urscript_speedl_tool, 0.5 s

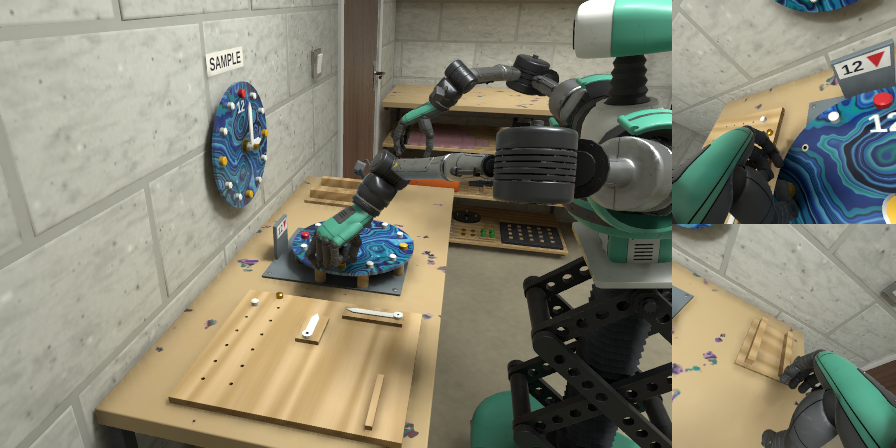R 201 372 1255, 1 100 0, -87 1 50, 60, tips 15 9 124, 21 84 126, 4 85 125, -12 85 121, -28 87 109. L -2 486 845, -1 100 1, 93 0 36, 8, tips 16 -33 100, 17 -67 108, 6 -43 74, -10 -41 66, -21 -39 60. Base. Camera 528, 0 42 91, 100 0 0

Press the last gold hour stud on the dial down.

speedl(in_tool([0.000, 0.000, 0.000, 0.00, 0.00, 0.00]), a=5) # right
rq_move(96) # right
set_thumb([0.000, 0.000, 0.000]) # right
set_index([0.000, 0.000, 0.000]) # right
set_middle([0.000, 0.000, 0.000]) # right
set_ring([0.000, 0.000, 0.000]) # right
set_little([0.000, 0.000, 0.000]) # right
speedl(in_tool([-0.002, -0.023, -0.053, 0.00, 0.00, 0.02]), a=5) # left
rq_move(235) # left
set_thumb([0.001, -0.008, -0.002]) # left
set_index([0.003, 0.012, -0.004]) # left
set_middle([0.000, 0.000, -0.005]) # left
set_ring([0.000, 0.000, -0.005]) # left
set_little([0.002, 0.000, -0.005]) # left
set_base([0.000, 0.000, 0.000])
